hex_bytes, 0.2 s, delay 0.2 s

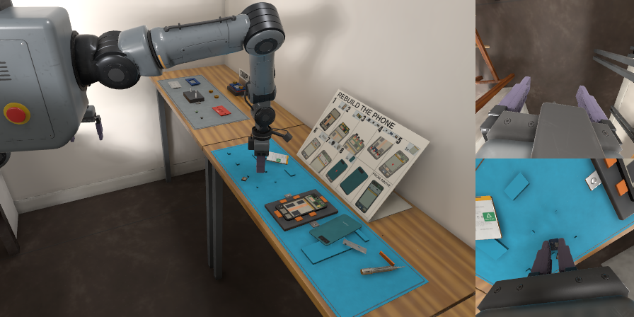R 101 698 1011, 3 100 -4, -5 -4 -100, 17. L -566 682 1167, 0 100 0, 98 0 18, 94. Base. Camera 1572, 2 55 84, 100 -3 0

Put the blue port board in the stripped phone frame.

99F9FC81880D7DDB91D7C800800800800800800000800800800
